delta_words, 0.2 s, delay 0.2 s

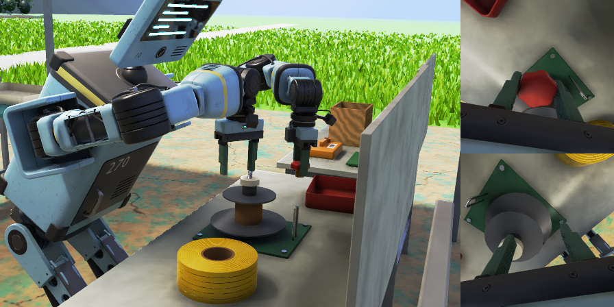R 28 363 1260, -1 100 0, -85 -1 -53, 68. L 201 402 1405, -1 100 -1, 18 0 -98, 48. Base. Camera 1361, 1 25 97, 100 -3 0

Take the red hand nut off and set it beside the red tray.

R right 33 up 1 away 69 tipright 1 L right 75 down 87 away 40 cw 14 close 10 B500500500
